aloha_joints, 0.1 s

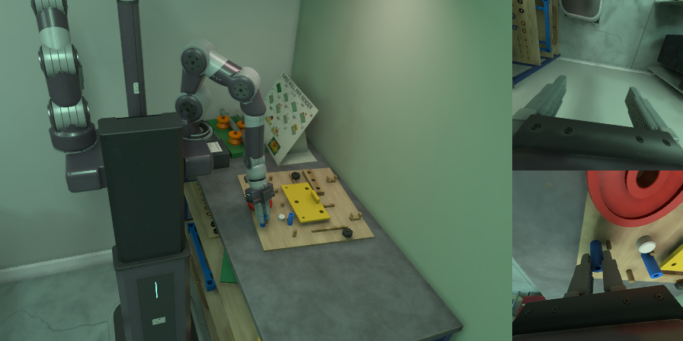R joints 122 6 95 75 -132 20 171, -136 -401 49, -36 -12 -92, 32 -95 -1, 19. L joints 4 7 8 113 0 52 -4, 386 208 367, 0 0 -100, 0 100 0, 94. Torso joints 907. Base. Camera -1200 84 1082, 75 -31 -58, -33 -94 8
[0.062, 0.117, 0.148, 1.978, 0.000, 0.899, -0.062, 1.00, 2.121, 0.098, 1.666, 1.307, -2.309, 0.344, 2.993, 0.21, 0.907, 0.000, 0.000, 0.000]

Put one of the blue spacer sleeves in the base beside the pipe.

[0.062, 0.117, 0.148, 1.978, 0.000, 0.899, -0.062, 1.00, 2.125, 0.092, 1.665, 1.314, -2.310, 0.343, 2.990, 0.00, 0.907, 0.000, 0.000, 0.000]
